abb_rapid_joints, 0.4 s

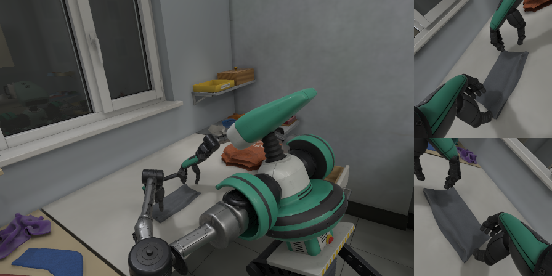R joints 117 26 -86 109 65 -70 56, 540 72 851, 5 3 -100, 84 54 6, 44, tips 15 17 124, 21 76 125, 4 77 125, -13 77 121, -27 79 110. L joints 113 92 -80 131 87 -60 17, 496 268 853, 7 -2 -100, -90 42 -7, 44, tips 15 -17 124, 21 -76 125, 4 -77 126, -13 -77 122, -28 -79 110. Torso joints 87. Base. Camera -306 691 1442, 70 -62 -35, -69 -72 -9
T_ROB_R: MoveAbsJ [116.9,26.2,-86.0,109.3,64.5,-70.0,55.8], vmax, fine, tool0;
T_ROB_R: g_MoveTo 44.0;
T_ROB_R: Set_thumb [14.9,17.4,124.2];
T_ROB_R: Set_index [21.1,76.3,125.3];
T_ROB_R: Set_middle [4.0,76.5,125.1];
T_ROB_R: Set_ring [-12.7,76.9,121.3];
T_ROB_R: Set_little [-27.2,79.0,109.5];
T_ROB_L: MoveAbsJ [113.3,92.4,-80.4,131.5,86.5,-59.6,16.7], vmax, fine, tool0;
T_ROB_L: g_MoveTo 44.3;
T_ROB_L: Set_thumb [14.6,-17.1,124.3];
T_ROB_L: Set_index [21.2,-76.3,125.2];
T_ROB_L: Set_middle [3.9,-76.6,125.6];
T_ROB_L: Set_ring [-12.8,-76.8,121.6];
T_ROB_L: Set_little [-27.5,-78.7,109.5];
Set_torso [87.4];
Set_base [0.0,0.0,0.0];

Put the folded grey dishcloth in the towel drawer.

T_ROB_R: MoveAbsJ [115.7,25.8,-84.0,101.0,75.2,-62.3,33.1], vmax, fine, tool0;
T_ROB_R: g_MoveTo 51.3;
T_ROB_R: Set_thumb [14.9,14.4,124.2];
T_ROB_R: Set_index [21.1,80.0,125.2];
T_ROB_R: Set_middle [4.0,79.6,125.1];
T_ROB_R: Set_ring [-12.8,80.6,121.3];
T_ROB_R: Set_little [-27.1,82.1,109.5];
T_ROB_L: MoveAbsJ [113.2,89.9,-79.4,127.0,97.4,-60.1,-0.8], vmax, fine, tool0;
T_ROB_L: g_MoveTo 51.5;
T_ROB_L: Set_thumb [15.1,-13.5,124.3];
T_ROB_L: Set_index [21.2,-79.9,125.2];
T_ROB_L: Set_middle [3.9,-80.3,125.6];
T_ROB_L: Set_ring [-12.8,-80.4,121.6];
T_ROB_L: Set_little [-27.5,-82.8,109.5];
Set_torso [86.0];
Set_base [-0.1,0.0,0.0];
